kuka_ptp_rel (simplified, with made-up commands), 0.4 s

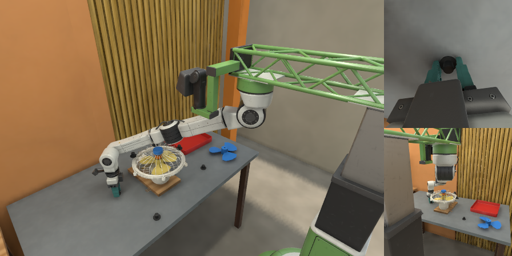R joints -27 69 -90 18 -97 70 -7, 812 432 16, 0 0 -100, -81 59 0, 33. Torso joints 451. Base. Camera -91 765 873, 62 -62 -48, -71 -71 -1

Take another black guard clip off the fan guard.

PTP_REL {A1 9.13, A2 5.02, A3 -2.12, A4 17.80, A5 -1.02, A6 5.89, A7 11.68}
